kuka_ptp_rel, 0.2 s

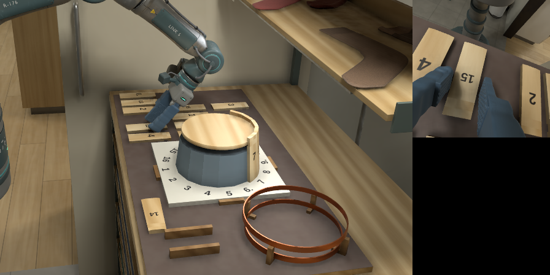R joints -7 67 64 7 88 -2, 567 102 35, -64 4 -77, -7 99 12, 42. Torso joints 247. Base. Camera 481 -1285 701, 16 87 -46, 99 -15 5

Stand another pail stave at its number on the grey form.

PTP_REL {A1 0.04, A2 -0.09, A3 0.07, A4 0.12, A5 0.02, A6 -0.16}
GRIP(27.3)
